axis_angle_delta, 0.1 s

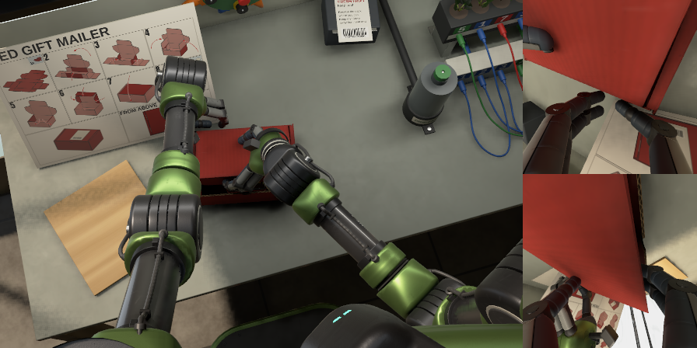R 501 14 915, 23 47 -85, -89 46 1, 77, tips 0 -50 146, 12 41 147, -12 47 148. L 622 41 867, -3 -44 -90, 8 89 -45, 14, tips 0 16 145, 12 -16 147, -12 -15 146. Base. Camera 88 78 2168, 29 -8 -95, -27 -96 0

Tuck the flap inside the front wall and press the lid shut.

right position: 0.3 -0.2 0.4; rotation: 0.03 0.98 0.19 2.3; gripper: 5.0; thumb: 0.0 1.6 -0.1; index: 0.0 -0.7 -0.1; middle: 0.0 -1.3 -0.1
left position: 0.0 0.0 0.0; rotation: -0.22 -0.97 0.01 0.1; thumb: 0.0 -0.1 0.0; index: 0.0 0.1 0.0; middle: 0.0 0.0 0.0
base: 0.0 0.0 0.0
